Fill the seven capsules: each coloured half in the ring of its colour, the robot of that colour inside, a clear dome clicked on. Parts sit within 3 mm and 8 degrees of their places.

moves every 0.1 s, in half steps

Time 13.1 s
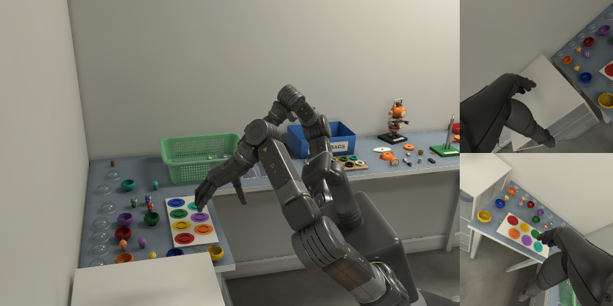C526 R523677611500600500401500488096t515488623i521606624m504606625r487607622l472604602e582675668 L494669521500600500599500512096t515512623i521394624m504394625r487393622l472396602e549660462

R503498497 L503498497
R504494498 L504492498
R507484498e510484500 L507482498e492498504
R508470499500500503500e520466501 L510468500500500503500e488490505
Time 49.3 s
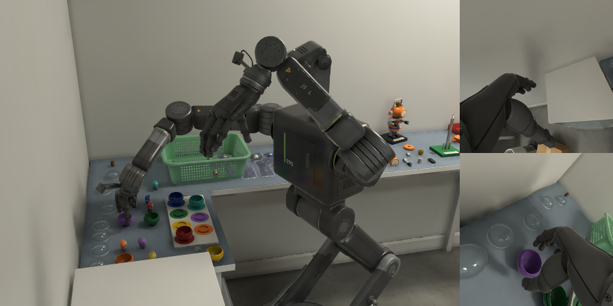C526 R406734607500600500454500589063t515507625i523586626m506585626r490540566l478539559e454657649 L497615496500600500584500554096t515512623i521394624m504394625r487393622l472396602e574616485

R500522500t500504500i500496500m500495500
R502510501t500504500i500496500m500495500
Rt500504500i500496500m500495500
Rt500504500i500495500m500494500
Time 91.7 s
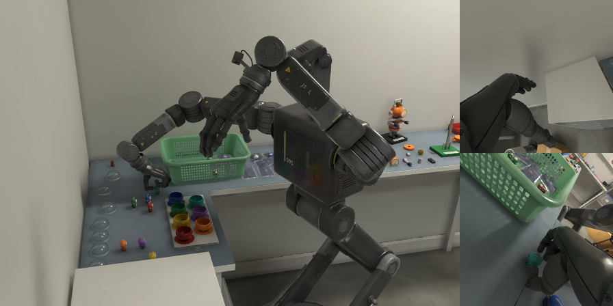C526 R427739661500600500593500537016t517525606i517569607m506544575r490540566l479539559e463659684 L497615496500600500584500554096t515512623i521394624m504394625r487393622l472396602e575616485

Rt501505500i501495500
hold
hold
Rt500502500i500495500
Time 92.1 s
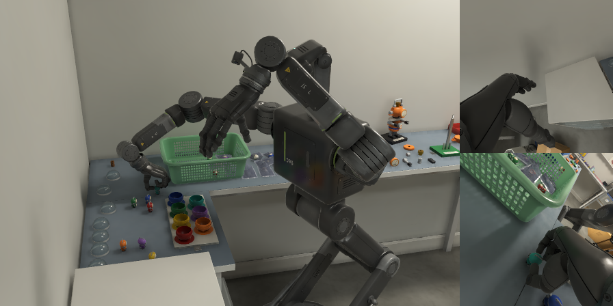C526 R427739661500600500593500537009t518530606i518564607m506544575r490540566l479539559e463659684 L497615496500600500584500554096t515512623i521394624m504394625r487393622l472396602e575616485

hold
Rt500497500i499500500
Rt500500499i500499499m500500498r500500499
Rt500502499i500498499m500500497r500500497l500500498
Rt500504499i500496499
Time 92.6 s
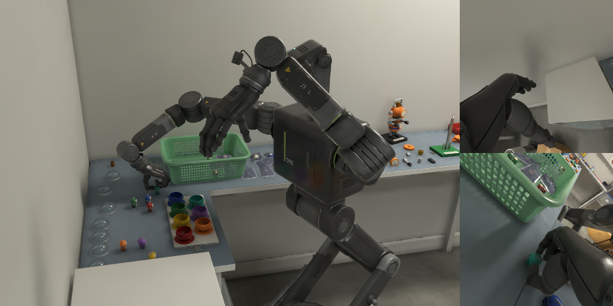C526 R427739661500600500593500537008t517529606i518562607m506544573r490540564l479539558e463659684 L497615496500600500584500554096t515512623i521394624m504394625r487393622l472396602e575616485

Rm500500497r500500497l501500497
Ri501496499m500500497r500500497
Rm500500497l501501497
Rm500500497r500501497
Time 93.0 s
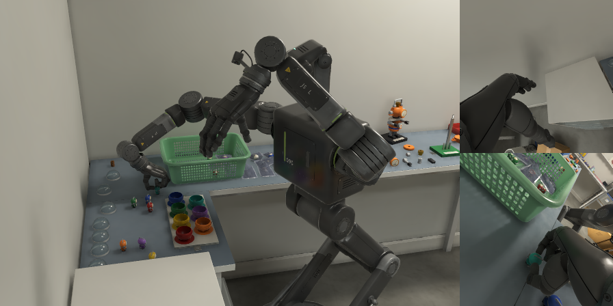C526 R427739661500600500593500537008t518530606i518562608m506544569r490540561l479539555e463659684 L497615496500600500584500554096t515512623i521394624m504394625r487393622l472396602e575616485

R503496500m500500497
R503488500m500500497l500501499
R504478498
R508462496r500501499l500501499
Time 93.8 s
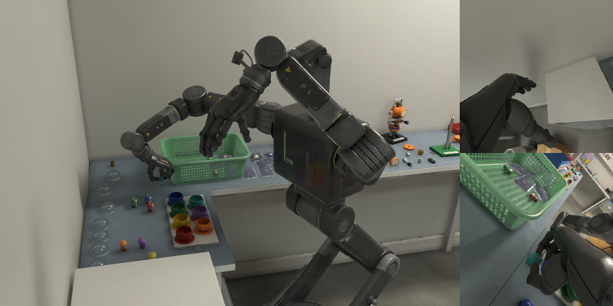C526 R434726657500600500589500545008t518530607i518562608m506544566r490541559l479541553e466655689 L497615496500600500584500554096t515512623i521394624m504394625r487393622l472396602e575616485

R579464449500466500500
R587482445500462500500
R588492443500462500500
R591498443500462500500
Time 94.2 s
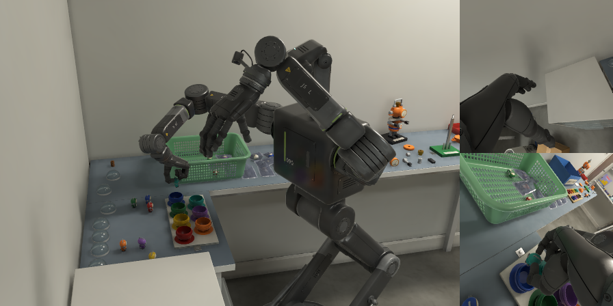C526 R450723646499600500575501566008t518530606i518562608m506544566r490541559l479541553e468654691 L497615496500600500584500554096t515512623i521394624m504394625r487393622l472396602e575616485

R588500443501464498500e483496473
R582504448500466497500e480490468
R567506457500472497500e480494465
R550510468498478499500
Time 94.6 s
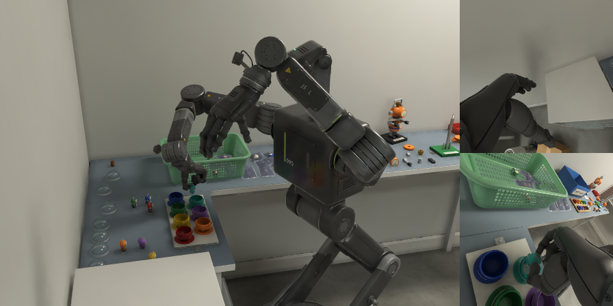C526 R465724637500600501559500581008t518530606i518562608m506544566r490541559l479541553e464653686 L497615496500600500584500554096t515512623i521394624m504394625r487393622l472396602e574616485

R533512478498484499500
R519510490500492500500
hold
hold
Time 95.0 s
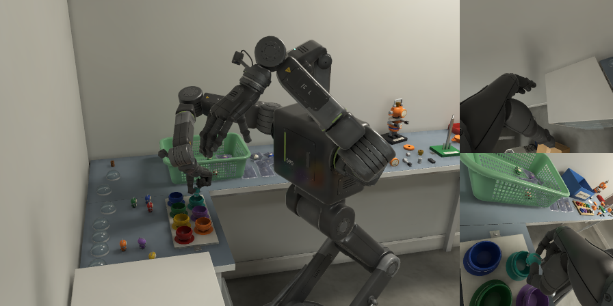C526 R468726635499600500554500584008t518530606i518562608m506544566r490541559l479541553e462653682 L497615496500600500584500554096t515512623i521394624m504394625r487393622l472396602e574616485

R500498500498500499500
hold
hold
hold
R502512501
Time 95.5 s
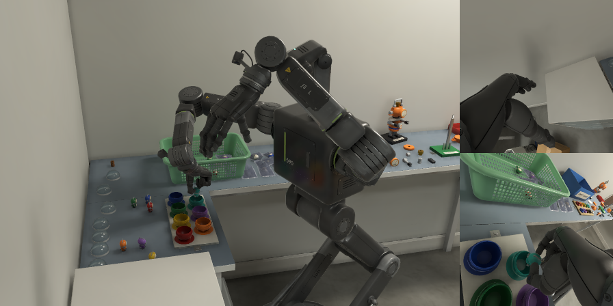C526 R468726635500600500554500584008t518530606i518562608m506544566r490541559l479541553e462653683 L497615496500600500584500554096t515512623i521394624m504394625r487393622l472396602e574616485

R502526501
R502534501
R502532501
R502524501
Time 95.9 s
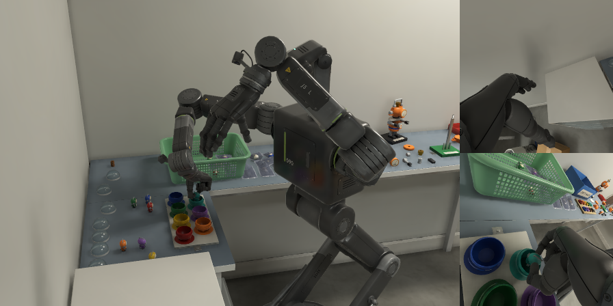C526 R468731635500600500554500584008t518530606i518562608m506544566r490541559l479541553e462656682 L497615496500600500584500554096t515512623i521394624m504394625r487393622l472396602e574616485

R503516500
hold
hold
hold
Rt500501499
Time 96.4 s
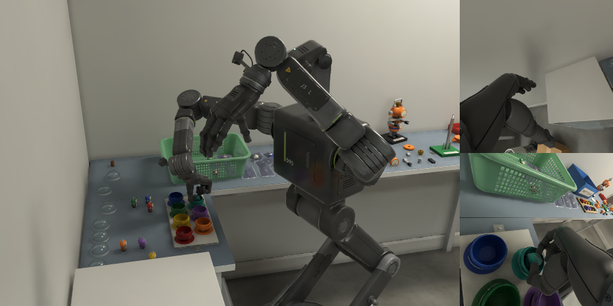C526 R468734635500600500554500584008t518530606i518562608m506544566r490541559l479541553e462657681 L497615496500600500584500554096t515512623i521394624m504394625r487393622l472396602e574616485

Rt500501500i500499500
Rt500499500i500501500
Rt500498500i500502500
Rt500497500i500502500
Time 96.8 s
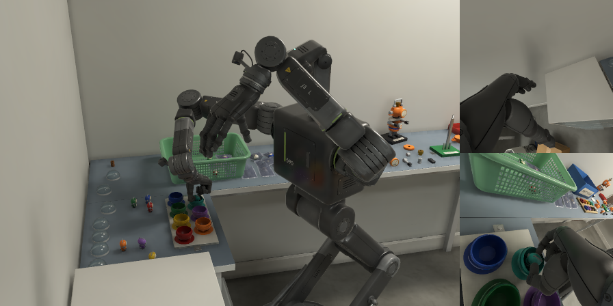C526 R468734635500600500554500584008t518530607i518563608m506544566r490541559l479541553e462657681 L497615496500600500584500554096t515512623i521394624m504394625r487393622l472396602e574616485

Ri500502500
Rt500499500i500502500m500500504r500500502l500499502
R502488501m500500506r500500504l500499504
R500478500m500500506l500499504
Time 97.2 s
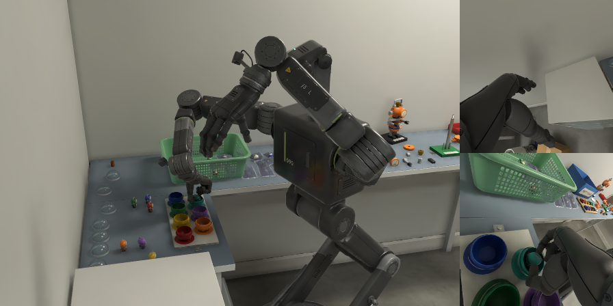C526 R468734635500600500554500584012t518527607i518566608m506544569r491541561l479540555e462657681 L497615496500600500584500554096t515512623i521394624m504394625r487393622l472396602e574616485

R494476501502496501500m500500504r499501503l500499504
R486480501502490501500i499500499m500500503r499500502
R479486503500480500500r500500502
R475490505500472500500
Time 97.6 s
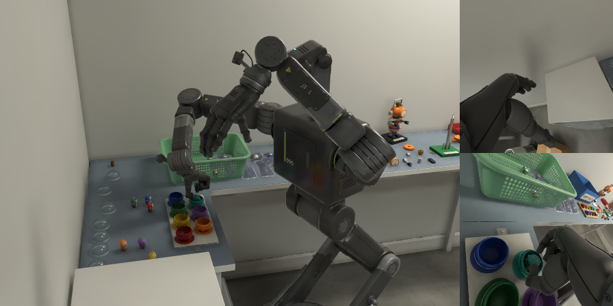C526 R466730635500600500548500588012t518528607i517566608m506544574r490541564l478539559e462655682 L497615496500600500584500554096t515512623i521394624m504394625r487393622l472396602e574616485

R472492505500464500500r500499501l501500501
R469494506500460500500r500499501
R469494506499460502500
R471496507500460503500r500500501e500488500
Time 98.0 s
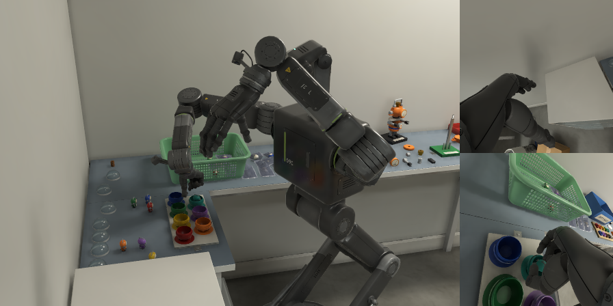C526 R459729636500600500524500597012t518528607i517566607m506544574r490540565l479539560e462654681 L497615496500600500584500554096t515512623i521394624m504394625r487393622l472396602e574616485

R469496506502460501500
R469496506500460500500
R469496506500460500500
R469498506499460502500
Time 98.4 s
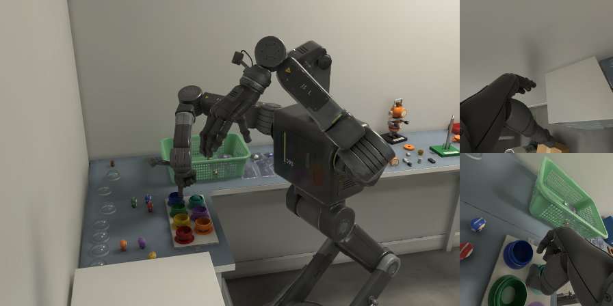C526 R454729637500600500501500600012t518528607i517566607m506544574r490540566l479539560e462653682 L497615496500600500584500554096t515512623i521394624m504394625r487393622l472396602e574616485

R469498506502460501500
R469498506502460501500
R469498506500458500500
R469498506499460502500
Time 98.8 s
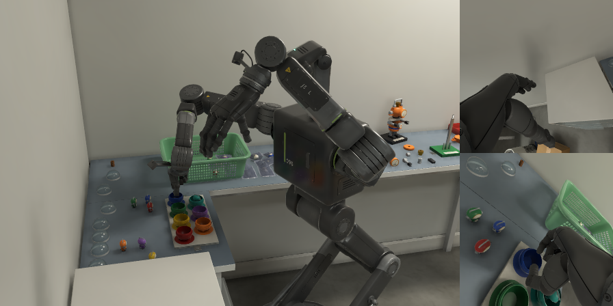C526 R446729638500600500469500595012t518528607i517566607m506544574r490540566l479539560e464652685 L497615496500600500584500554096t515512623i521394624m504394625r487393622l472396602e574616485

R469498506499460502500
R469498506499460502500
R469498506500460500500
R469498506500460500500
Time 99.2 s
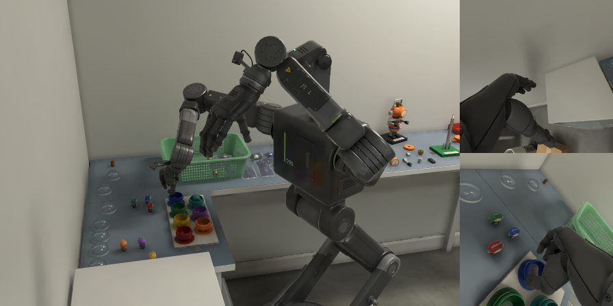C526 R440729640500600499444501583012t518528607i517566607m506544574r490540566l479539560e467653690 L497615496500600500584500554096t515512623i521394624m504394625r487393622l472396602e574616485

R469498506502460501500e518496528
R469500506500460503500
R468500504499458502500
R469502506500460500500
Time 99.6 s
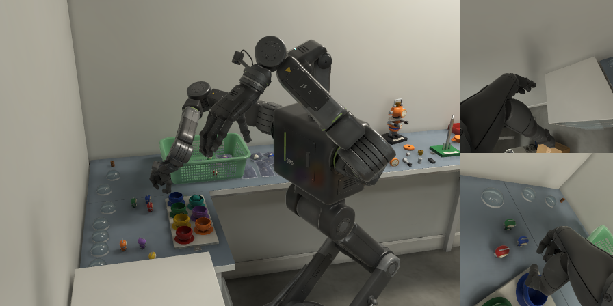C526 R434729640500600500426500567012t518528607i517566607m506544574r490540566l479539560e471653696 L497615496500600500584500554096t515512623i521394624m504394625r487393622l472396602e575616485

R469500506499460502500
R471500504499460502500
R469502506499458502500
R469502506500460500500
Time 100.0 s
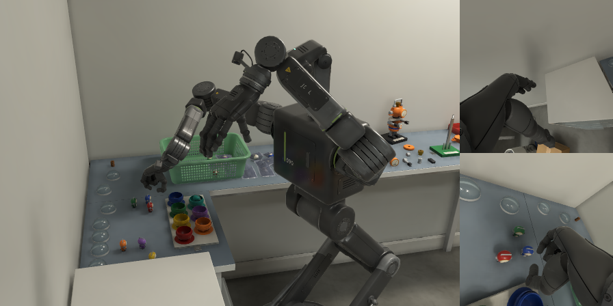C526 R428730642500600499410500544012t518528607i517566607m506544574r490540566l479539560e476654702 L497615496500600500584500554096t515512623i521394624m504394625r487393622l472396602e575616485

R469506506500460500500
R472508503499462502500
R479512503499466502500
R489510501499474502500
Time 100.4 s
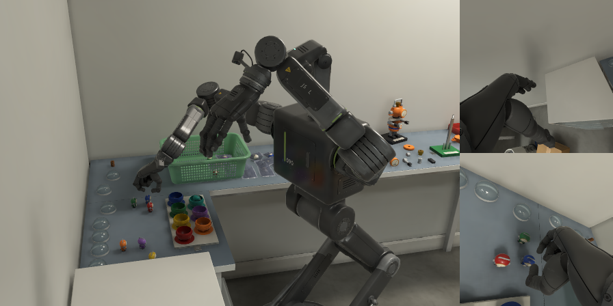C526 R421732643500600499401500516012t518528607i517566607m506544574r490540566l479539560e479656706 L497615496500600500584500554096t515512623i521394624m504394625r487393622l472396602e575616485

R496506502500486500500
hold
hold
hold
R504512498502500501500t499498500i499502500
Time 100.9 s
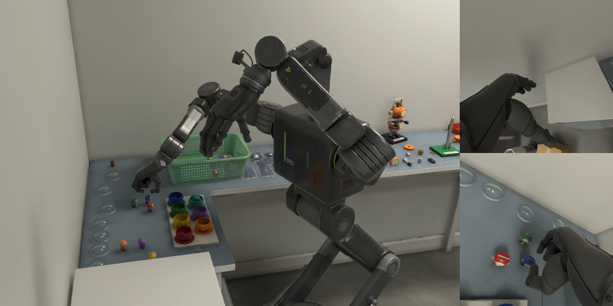C526 R420733643501600499400501510012t518528607i517566607m506544574r490540566l479539560e480656706 L497615496500600500584500554096t515512623i521394624m504394625r487393622l472396602e575616485

R504524498
R504530498i500502500e495510493
R501524498
hold
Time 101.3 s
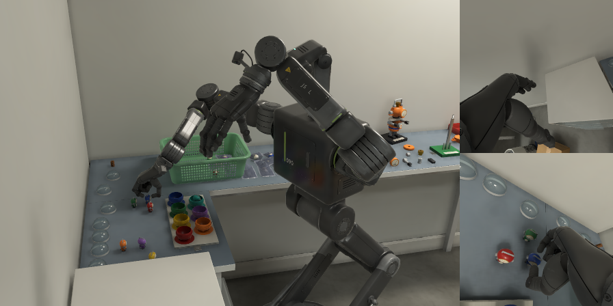C526 R420739643500600500400500510015t517526607i517568608m506544574r490540566l479539560e479658705 L497615496500600500584500554096t515512623i521394624m504394625r487393622l472396602e575616485

hold
hold
Rt501503500i500497500
Rt501505500i501495500
Ri500495500
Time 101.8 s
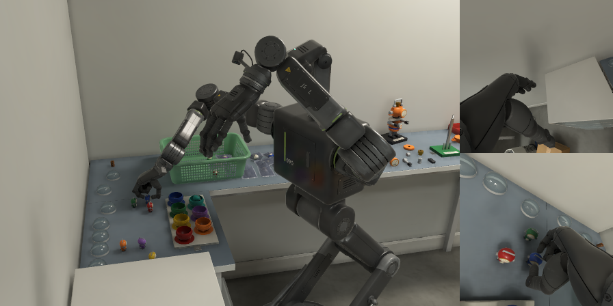C526 R420739643500600500400500510012t517528607i517566608m506544574r490540566l479539560e479658705 L497615496500600500584500554096t515512623i521394624m504394625r487393622l472396602e575616485

Rt500503500i500495500
Ri500495500
Rt499498499i500499499
Rt500500498i500498498m500500498r500500498l500500498
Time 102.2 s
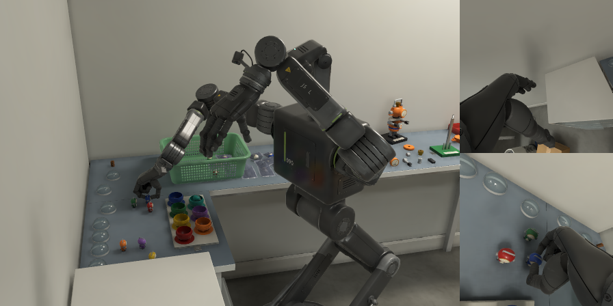C526 R420739643500600500400500510009t517529607i518562608m506544574r490540566l479539560e479658705 L497615496500600500584500554096t515512623i521394624m504394625r487393622l472396602e575616485

Rt500501498m500500497r500500497
Rt501504499i501497499m500500497l500500497
Rm500500497r500500497
Rm500500497r500500497l501500497
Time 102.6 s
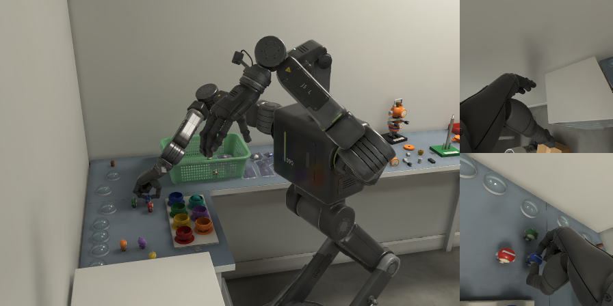C526 R420739643500600500400500510008t518530606i518562607m506544571r490540563l479539557e479658705 L497615496500600500584500554096t515512623i521394624m504394625r487393622l472396602e575616485

Ri500496499m500500497
R501498498m500500497r500500497l500501498
Rm500500497r500501498l500501498
R501494498
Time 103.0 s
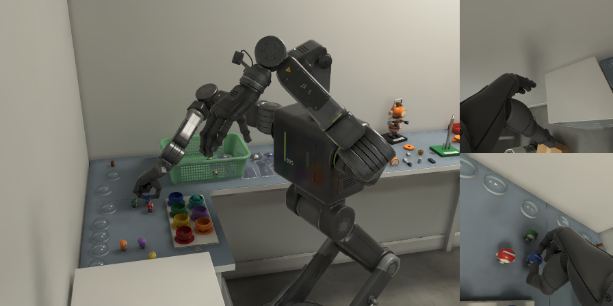C526 R420739643500600500400500510008t518530606i518563608m506544567r490540559l479540554e478658705 L497615496500600500584500554096t515512623i521394624m504394625r487393622l472396602e575616485

R503486500
R504470501r499501499l500501499
R508456499
R517446498502504501500
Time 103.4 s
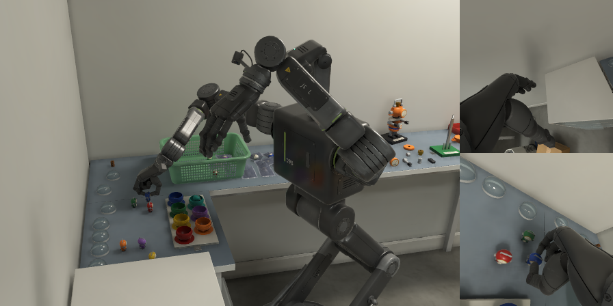C526 R421736643500600500400500510008t518530606i518563608m506544566r490541559l479541553e480657706 L497615496500600500584500554096t515512623i521394624m504394625r487393622l472396602e574616485

R528442497502514501500
R545448496500524500500
R562460494500532500500
R572476495500536500500
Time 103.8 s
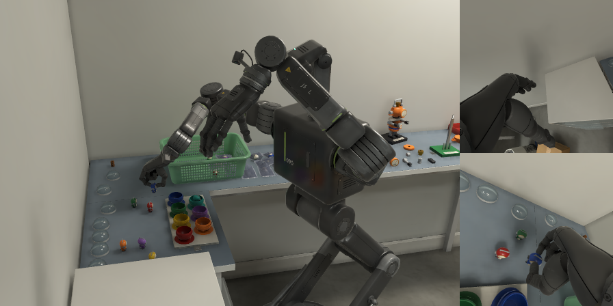C526 R427726642500600500402500520008t518530606i518563608m506544566r490542558l478541553e482657708 L497615496500600500584500554096t515512623i521394624m504394625r487393622l472396602e575616485

R578488494500538500500
R575498494500536500500
R566504495501532498500
R552508497501524498500
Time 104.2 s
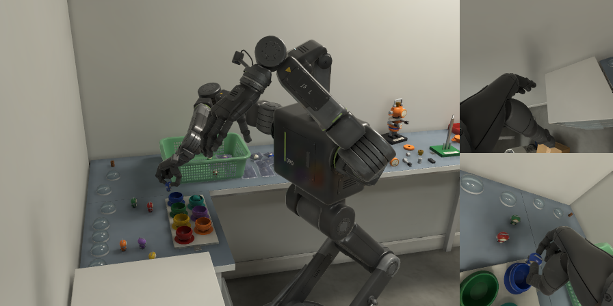C526 R443724642499600500411499546008t518530606i518563608m506544566r490542558l478541553e479657706 L497615496500600500584500554096t515512623i521394624m504394625r487393622l472396602e574616485

R537510497501518498500
R523508498500512500500
hold
hold
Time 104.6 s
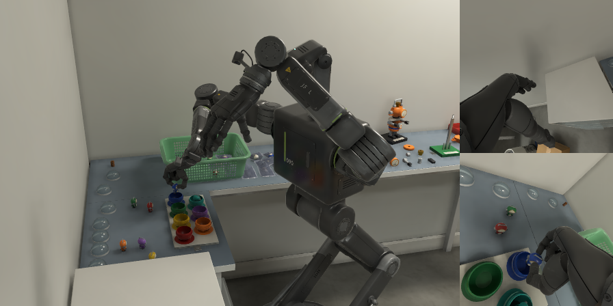C526 R448726641499600500416499554008t518530606i518563608m506544566r490542558l478541553e477657703 L497615496500600500584500554096t515512623i521394624m504394625r487393622l472396602e574616485

R500500500
hold
R501502498
R501514498
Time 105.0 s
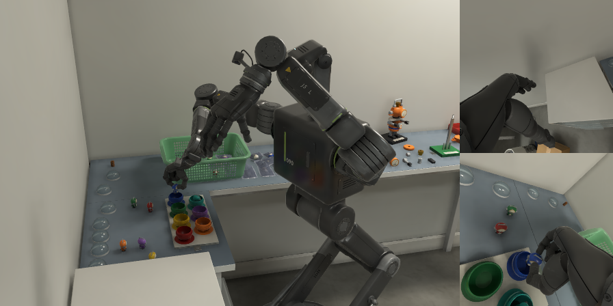C526 R448726641499600500416499554008t518530606i518563608m506544566r490542558l478541553e477657703 L497615496500600500584500554096t515512623i521394624m504394625r487393622l472396602e574616485

R501528498
R501534498e489502488
R503532500e490500490
R501524498500500500500
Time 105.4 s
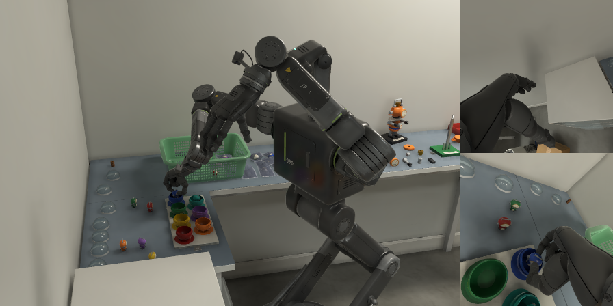C526 R448733641499600500416499554008t518530606i518563608m506544566r490542558l478541553e475657701 L497615496500600500584500554096t515512623i521394624m504394625r487393622l472396602e575616485

R503516500
hold
hold
hold
Rt500501500i501498499
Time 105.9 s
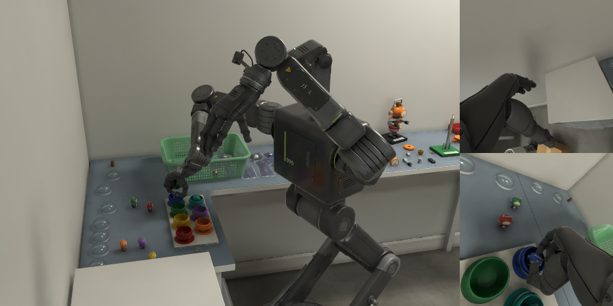C526 R448734641500600500416499554008t518530606i518563608m506544566r490542558l478541553e475658701 L497615496500600500584500554096t515512623i521394624m504394625r487393622l472396602e575616485

Rt500500499i500499500
Rt500499500i500501500
Rt500498500i499502500
Rt500497500i500503500
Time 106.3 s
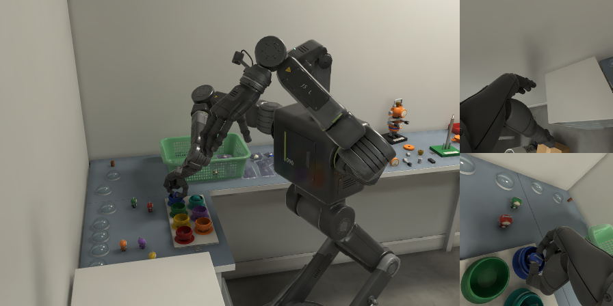C526 R448734641500600500416499554010t518529606i518564608m506544566r490542558l478541553e475658701 L497615496500600500584500554096t515512623i521394624m504394625r487393622l472396602e575616485

Rt500498500
R500494500
R500484500t500499500
R496474499t499500500m500500501r500500501l500500501
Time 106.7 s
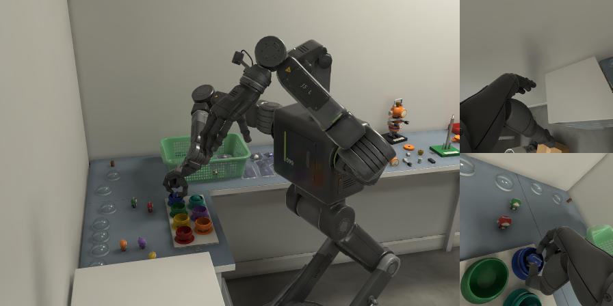C526 R448733641500600500416500554012t518527606i518566608m506544566r490542558l478541553e475658701 L497615496500600500584500554096t515512623i521394624m504394625r487393622l472396602e575616485

R488468498500498500500m500500505r500498503l500500502
R470470496500492500500m500500506r501497504l501498505
R447476492500482500500t500501500m500500506l501498504
R427484491500472500500m500500504r500500502l500499502
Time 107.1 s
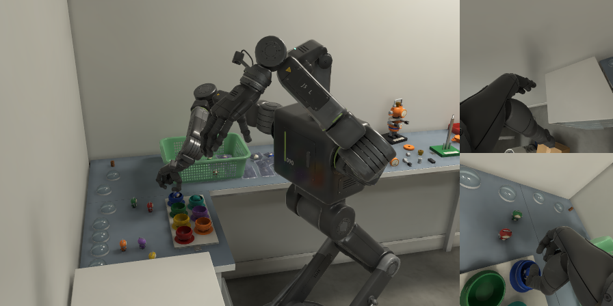C526 R440728640500600500412500547012t517528606i518566608m506544572r491539562l479539557e476656703 L497615496500600500584500554096t515512623i521394624m504394625r487393622l472396602e575616485

R417490491500468500500r500500502l500500502
R410494490500466500500
R408496489500464500500m500500501r500500502
R408502489500464500500
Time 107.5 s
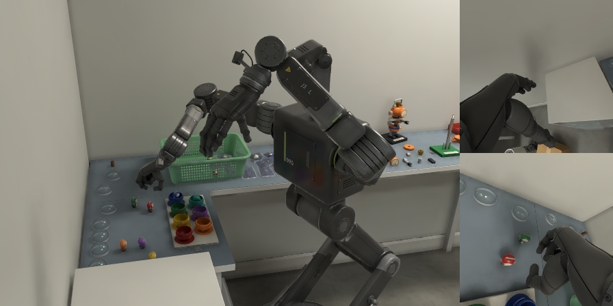C526 R422727638501600501403501525011t517528606i518566608m506544574r490539564l478540559e476656702 L497615496500600500584500554096t515512623i521394624m504394625r487393622l472396602e575616485

R410510490499464502500r500501501l500500501e484492484
R424520491499468502500r500501501
R445528494500474503500
R473528495500482500500
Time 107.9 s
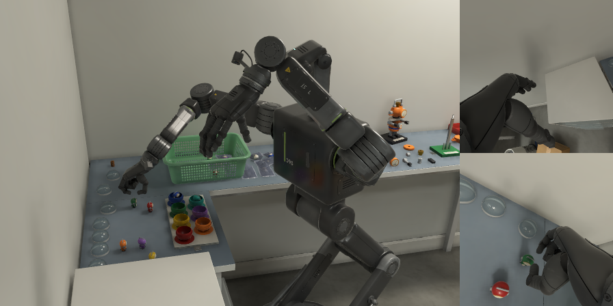C526 R408732637501600501400501505011t517528606i518566608m506544574r490540566l478540560e473655699 L497615496500600500584500554096t515512623i521394624m504394625r487393622l472396602e574616485

R491516498
R498502499499498502500
hold
hold
